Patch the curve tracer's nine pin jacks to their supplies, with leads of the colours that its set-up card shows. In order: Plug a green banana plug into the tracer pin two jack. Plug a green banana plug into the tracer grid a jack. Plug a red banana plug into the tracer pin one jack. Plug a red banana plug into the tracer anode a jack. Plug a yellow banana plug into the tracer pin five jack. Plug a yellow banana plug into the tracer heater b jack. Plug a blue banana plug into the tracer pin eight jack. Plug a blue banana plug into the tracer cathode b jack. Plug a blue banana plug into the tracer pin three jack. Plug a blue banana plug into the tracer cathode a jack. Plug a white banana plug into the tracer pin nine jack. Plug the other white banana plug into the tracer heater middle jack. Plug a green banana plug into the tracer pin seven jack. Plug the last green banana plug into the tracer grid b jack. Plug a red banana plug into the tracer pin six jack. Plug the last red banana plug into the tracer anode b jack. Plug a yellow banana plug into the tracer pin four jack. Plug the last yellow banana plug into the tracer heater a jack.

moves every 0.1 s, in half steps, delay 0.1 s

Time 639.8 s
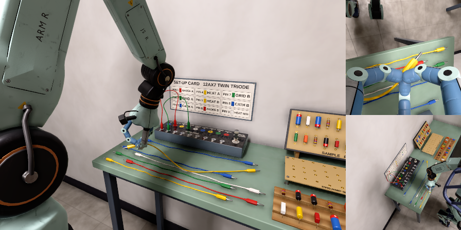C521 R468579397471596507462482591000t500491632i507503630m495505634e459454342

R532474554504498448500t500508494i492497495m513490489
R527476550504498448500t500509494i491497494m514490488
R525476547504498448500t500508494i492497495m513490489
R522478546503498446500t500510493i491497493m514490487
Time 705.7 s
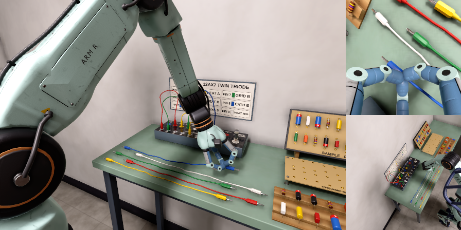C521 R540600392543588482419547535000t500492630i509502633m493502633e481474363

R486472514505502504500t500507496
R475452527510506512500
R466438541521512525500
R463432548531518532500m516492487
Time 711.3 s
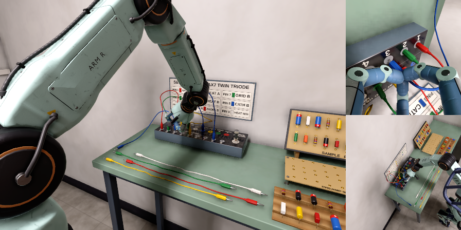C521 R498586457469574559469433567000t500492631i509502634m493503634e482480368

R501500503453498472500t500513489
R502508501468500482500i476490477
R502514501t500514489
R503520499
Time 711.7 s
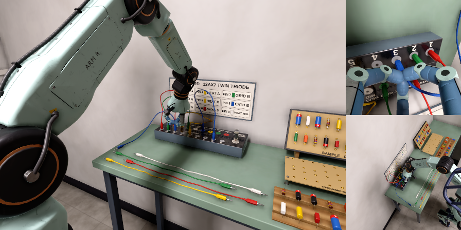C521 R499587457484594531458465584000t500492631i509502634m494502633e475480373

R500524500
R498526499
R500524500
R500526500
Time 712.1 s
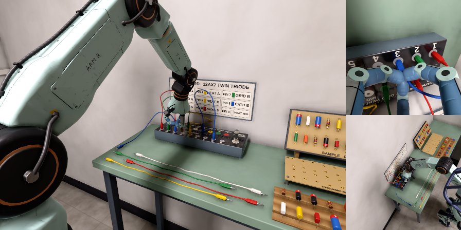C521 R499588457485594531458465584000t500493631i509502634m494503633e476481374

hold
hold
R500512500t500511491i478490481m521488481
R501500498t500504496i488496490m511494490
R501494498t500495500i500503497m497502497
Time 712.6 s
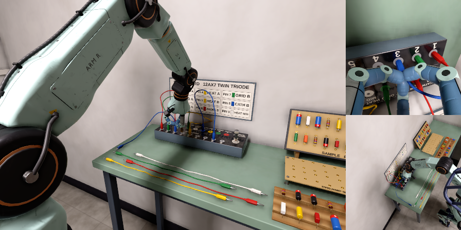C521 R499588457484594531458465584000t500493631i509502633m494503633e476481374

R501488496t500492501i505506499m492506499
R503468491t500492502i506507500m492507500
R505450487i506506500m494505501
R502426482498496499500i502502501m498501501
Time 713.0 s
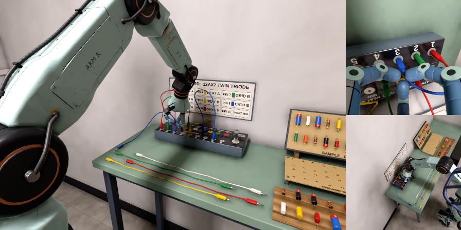C521 R499585457484594531458465584013t500485632i512507632m488507632e475479372

R492410480496488501500
R462418486490478503500i499499500
R434438495487468506500
R413466500485458507500
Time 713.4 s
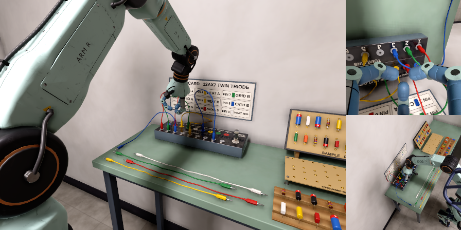C521 R496568453481595526451468581017t500484633i514509633m486508633e471472366

R404488501483454507500
R402500501481452506500
R408504501482454508500
R411506500482454508500
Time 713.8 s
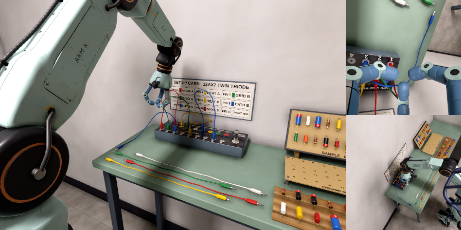C521 R476563452473596506428475564017t500483633i514508632m486508633e466473371

R413508500482454508500
R410518502482452508500
R416534502483454507500
R429560502483456507500
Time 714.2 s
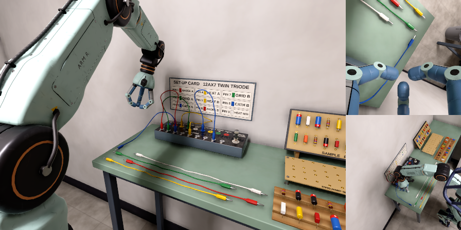C521 R456565451469594483410478538017t500483633i514508632m486508633e460480380

R444584501483458507500
R462598499487466506500
R475602499492476504500
R481592500497488501500
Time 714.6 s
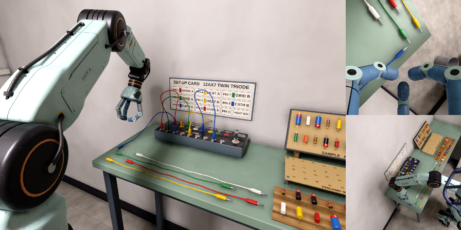C521 R443585450475589461403477510017t500483633i514508632m486508633e453499395

R485580499
R489562500500500500500
R491542501
R496520501
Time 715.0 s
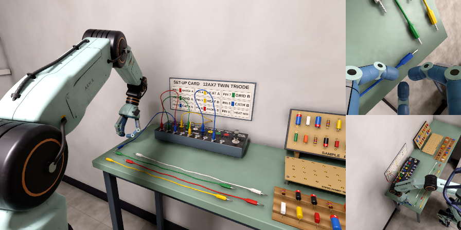C521 R440601450476588459403477507017t500483633i514508632m486508633e452507398

hold
hold
R497506490500504500500
R493514483500508500500
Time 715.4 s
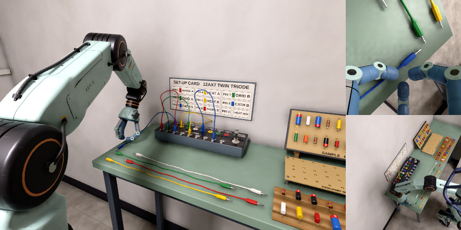C521 R440602450476588459403477507017t500483633i514508632m486508633e452507399

R494520481500510500500
R495526483500508500500
R497524490500504500500
R499518496
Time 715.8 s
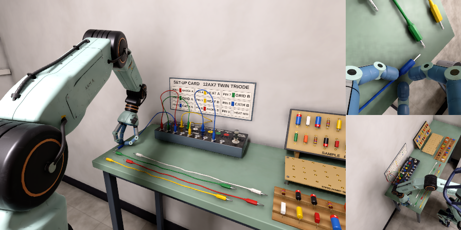C521 R438607447473588461404477513017t500483633i514508632m486508633e452505398

hold
hold
R500508500500500500500i500499501
hold
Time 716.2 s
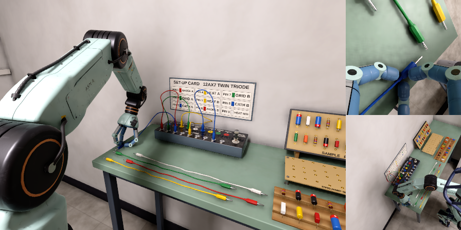C521 R438608446473588461404476513017t500484632i514509632m487508632e452505398

Ri499499502
Rt500504501i496498501m503497500
Ri496499501
Rt500504501m504497501
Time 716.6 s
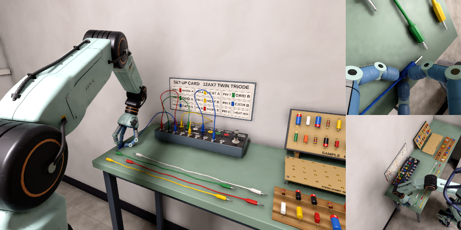C521 R438608446473588461404476513014t500486632i515507632m488507632e452505398

Rt500505500i496499501m504498500
Rt500500499m504498500
Rt500499499m505497499
Rt500503497i496499498m504498497
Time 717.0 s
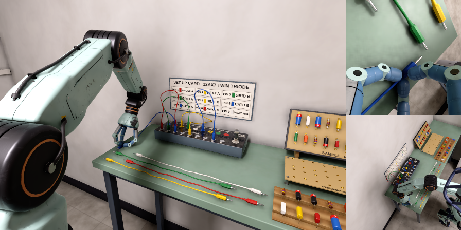C521 R438608446473588461404476513010t500489633i515508632m491505633e452505398

Rt500508496i491496495m508495493
Rt500511493i486494491m512493489
Rt500511493m512492489
Ri493496496
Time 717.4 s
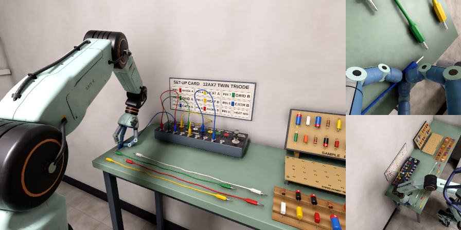C521 R438609446473588461404476513002t500491631i508504627m494506632e452506398

Ri494497497
R498502499t500509494
R498496499m511490489
R498488499
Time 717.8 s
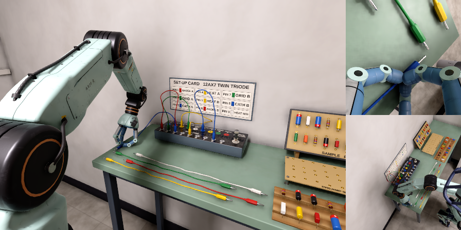C521 R438609446473588461404477513001t500492631i507503627m494507632e452505398

R500478500t500508495i495498498m510491491
R500472500t500506497i497499500m508492493
R500466500
R500466500t500507496i496499499
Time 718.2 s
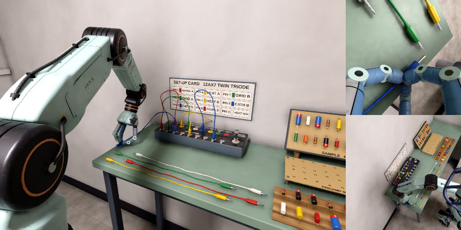C521 R438605446473588461404476513001t500492632i508503628m494507633e452503397

R500480500m509491492
hold
hold
R502496501
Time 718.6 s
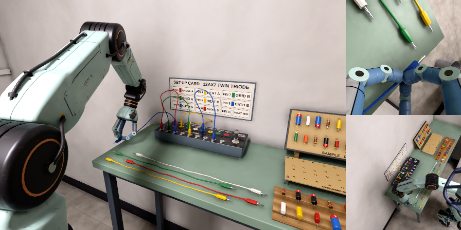C521 R438600446473588461404477513001t500492632i507503629m494507633e452500395

R509478499503502497500
R517458500506506489500
R531438496513512477500
R542430496520518467500t500508494i495498497m510491490
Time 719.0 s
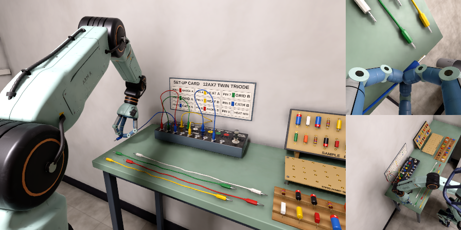C521 R441594446477591465403482516001t500492632i507503629m494507634e452492391

R545434493524522462500
R545442493525522460500t500509494i493497496m511490489
R543452494523522459500t500510493i492497495m512489488
R541458493523522459500i492496495m513489488
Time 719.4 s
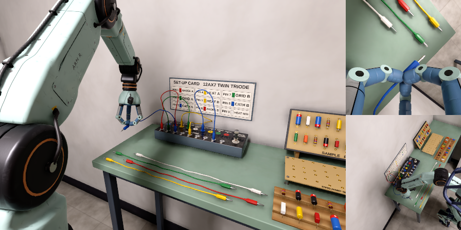C521 R450581446497598483404502528000t500492632i507503629m494507633e451478380

R538462495523522459500m513489487
R536468494523522459500
R532472499523522459500
R530474505523522459500i493497495m512489488
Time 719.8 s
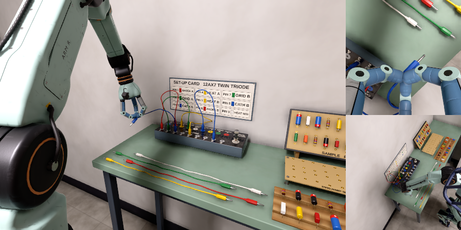C521 R460573445524597499414522546000t500493632i507503629m495507634e448468371

R529476508523522459500t500511493i491496494m513488487
R528480512523522459500t500509494i493497496m511489489
R524484517523522459500t500510493i492496495m513489488
R522488523525522460500t500511492i491496494m514488487
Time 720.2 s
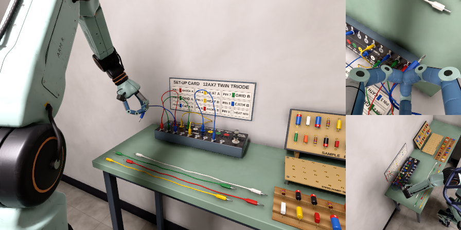C521 R468567447555583510435536567000t500493633i507503629m495507634e443467370

R521492529525522460500
R519494535525520460500
R522498546525520460500
R526502556522520461500
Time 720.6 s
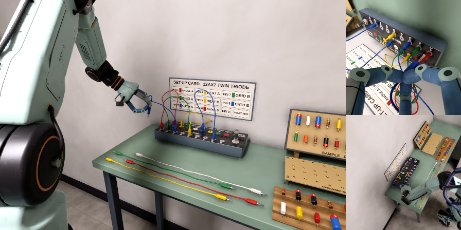C521 R472565453576564513455538581000t500493633i507503629m495507634e440473377

R540504572516514474500
R553508583
R552518574
R542530560
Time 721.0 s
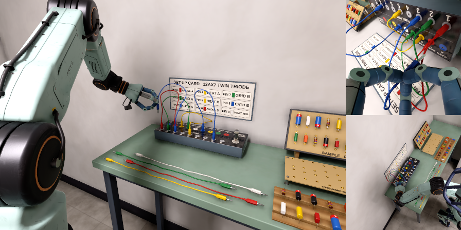C521 R481565468588547510471535589000t500493633i507503629m495507634e439488390

R525536537
R511536517
R503522503t500509493i492497495m512489488
Rt500508495i494498497m510490491
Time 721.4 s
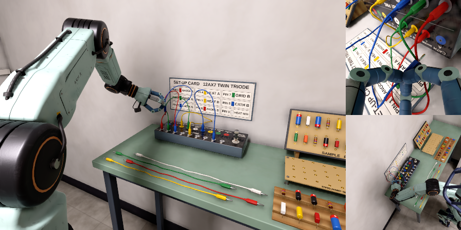C521 R487573477588547510471535589000t500493633i507503629m495507634e441499396

hold
Rm510490490
Ri494497496
hold
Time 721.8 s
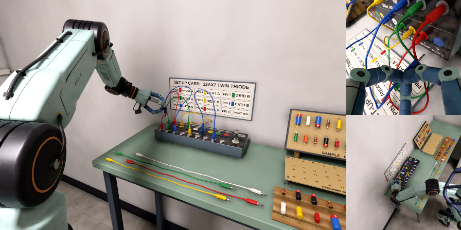C521 R487573477588547511470535589000t500493633i507503630m495507634e441499396

hold
hold
hold
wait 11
R496506511503502499500
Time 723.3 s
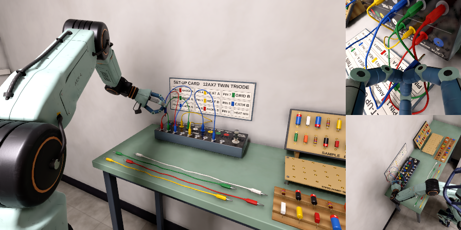C521 R487573477588547511470535589000t500493633i507503630m495507634e441499396

R493510521505504498500
R498516516
R505520504503500499500
R509522499
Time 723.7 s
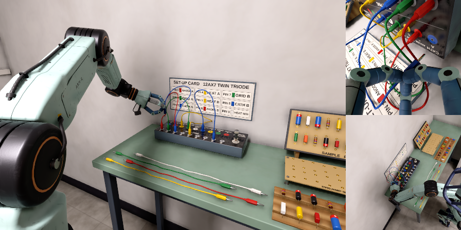C521 R486575480588546510472533590000t500493633i507503630m495507634e440503398

R507522498
R507522498
R507520498
R509522499
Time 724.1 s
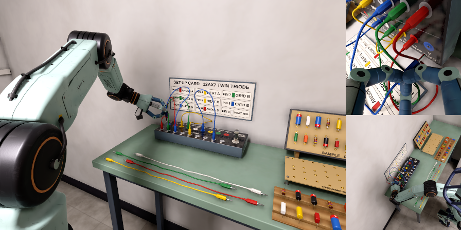C521 R488580479588546511472532590000t500493633i507503630m495507634e441506399

R509522499
R508516503
R509508505
R510506508
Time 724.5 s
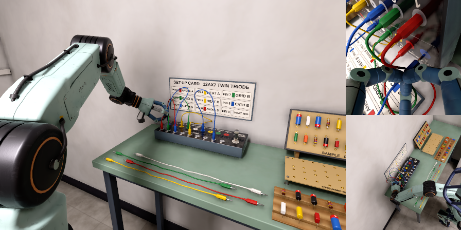C521 R490584480588546511472533590000t500493633i507503630m495507634e441508400

R510506508
R503506503
R499506497
R497506497
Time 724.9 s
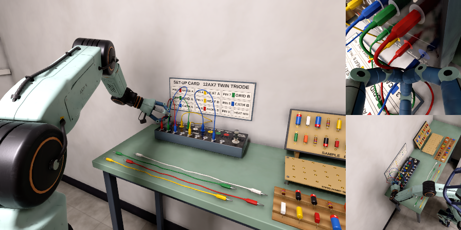C521 R491585481588546511472532590000t500493633i507503630m495508634e442510401

R498506499t500510493i492497495m511489489
R498506499t500511492i491496494m513488487
Ri490495493m514487486
hold
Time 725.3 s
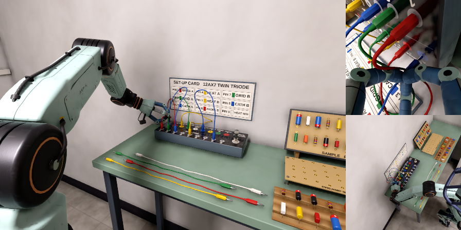C521 R490586480588546511472532590000t500493633i507503630m495507634e442510401

hold
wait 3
R503502499
R503500499499500504500t500516487i485493487m519484479
R501500498493498521500t500517486i483492485m521483477
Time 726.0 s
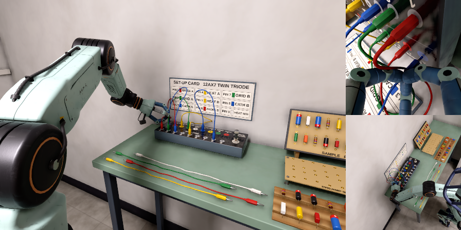C521 R491586480588546511472532590000t500493633i507503630m495507634e442510401

R501500496488494540500t500516487i485492487m519484479
R501498496486492550500t500513490i488494490m516486483
R500498500484490550500t500514490i487493490m517485482
R500498500485490548500t500513490i488494490m516485482
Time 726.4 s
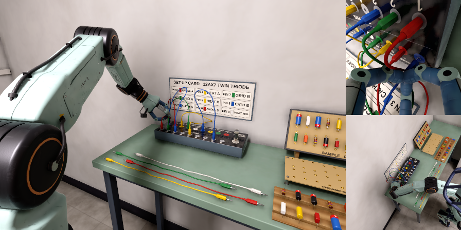C521 R490586480567573509456530585000t500494633i507503630m496508635e448501397

R500500500487492546500
R500506500491494531500
R500514500
R500520500499500502500t500514490i487493489m517485481
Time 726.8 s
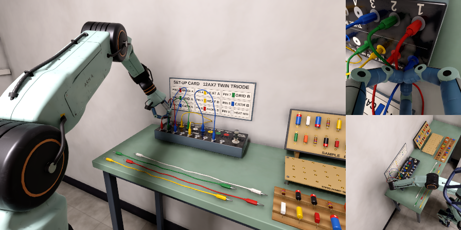C521 R490587480550587506446525581000t500494633i507503630m495508635e453501395

R500524500t500515488i485492487m519484479
R502530501t500517487i483491485m521483476
R502526501t500517486i482491484m522482475
R500526500
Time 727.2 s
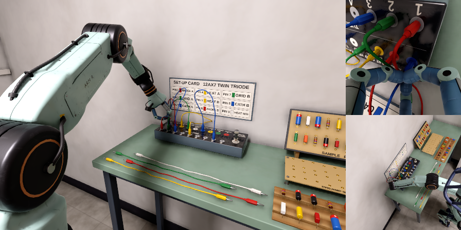C521 R490588480549587507446524581000t500494633i507503630m495508635e453501396

hold
hold
R500512500t500515488i484492486m520485478
R500502500t500506494i493497494m510491488
R498494499t500495499i503503501m497499496
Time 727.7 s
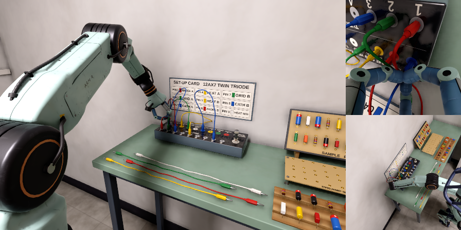C521 R490588480549587506446524581000t500493633i507503630m495507635e453501396

R496486499t500491500i507506502m491502498
R488468498t500490501m490502499
R480454491t500494501m493501501
R472442471t500499500i502501501
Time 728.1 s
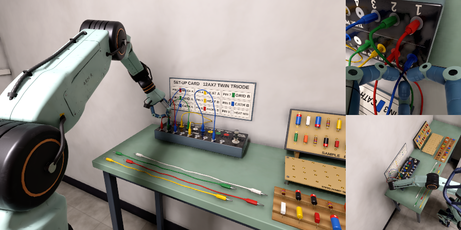C521 R488582479549587506446525581017t500483633i513508632m486508632e452497394

R468434446
R479452418496498501500
R492476399490498503500
R503492393488496504500m501500500
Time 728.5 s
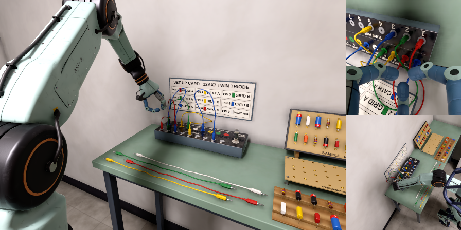C521 R483572466549587506445526580017t500484632i514508633m486508633e451483385

R512500390488494504500
R527504395486494503500
R545506399483494505500
R560510411483494507500
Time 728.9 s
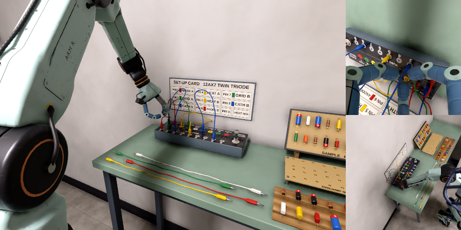C521 R488572443547588500441531575016t500484632i514508633m486508633e453470372

R570510417483494507500
R575510421482492504500
R576512425482492504500
R578514426483492505500
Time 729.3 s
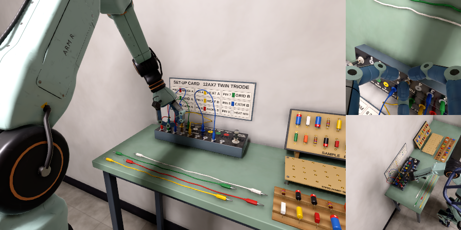C521 R503575424544590491435538566016t500484632i514508633m486508633e459465364

R577516423483492505500
R576520425483492505500
R573526427483494505500
R573534428484494503500
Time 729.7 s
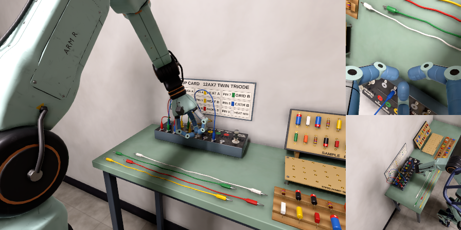C521 R522580406541590482430543556016t500484632i514508633m486508633e468465359

R573538428486494503500
R572540430489494502500
R570542430490496503500
R570542430
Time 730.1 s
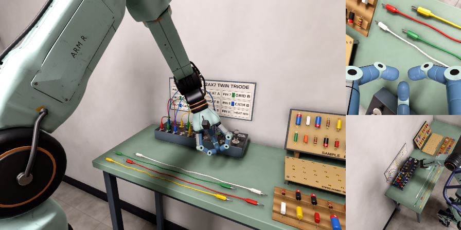C521 R536587392539589476426546550016t500484632i514508633m486508633e475468359

R569542432498498499500
R560542439
R550542450
R533538467
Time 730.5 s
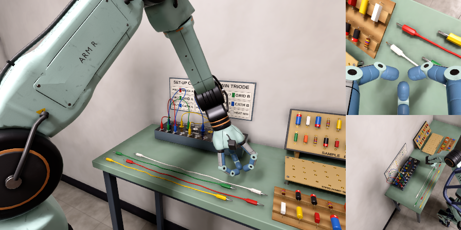C521 R551597378539589475426546548016t500484632i514508633m486508633e485473357

R516532485
R506518496
R501506498
R500500500
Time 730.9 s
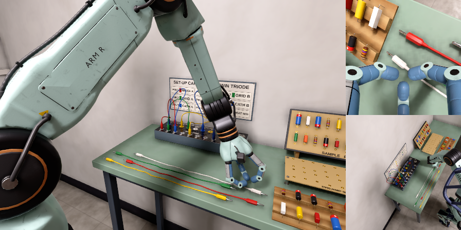C521 R554602375539588475426547548016t500484632i514508633m486508633e490477358

hold
R500502500
R504508495500494500500
R510514491500488500500
R510522491500488500500
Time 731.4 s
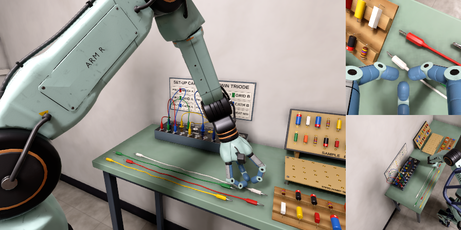C521 R555604374540588476424547546016t500484632i514508633m486508633e491478357

R507526492500490500500
R506522496500492500500
R503516499
R500508500500500500500
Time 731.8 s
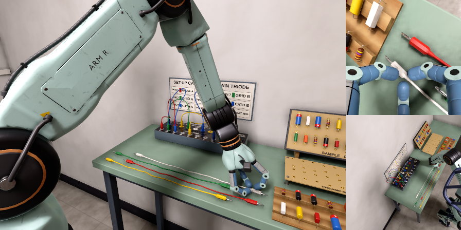C521 R557608373542588479422547541016t500484632i514508633m486508633e493480358

Rm499501500
hold
Rt500500502m499501501
Rt500504502i496498501m504498501
Rt500504501i496498500
